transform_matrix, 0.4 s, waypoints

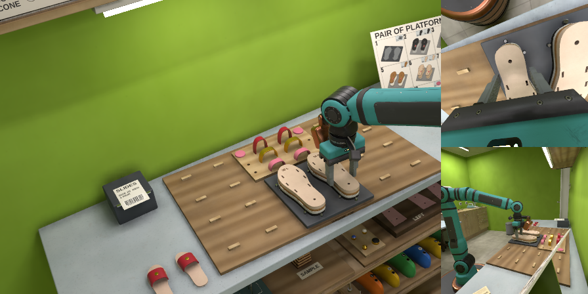R 555 1 884, 0 -1 -100, 40 92 -1, 61. Camera 15 870 1746, 62 -53 -58, -71 -69 -13
matrix: -0.918 0.397 0.000 0.555 0.397 0.918 -0.007 0.001 -0.003 -0.006 -1.000 0.884; gripper: 0.061

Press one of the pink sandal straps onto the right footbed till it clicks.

matrix: -0.920 0.393 0.000 0.555 0.393 0.920 -0.007 0.001 -0.003 -0.007 -1.000 0.892; gripper: 0.067
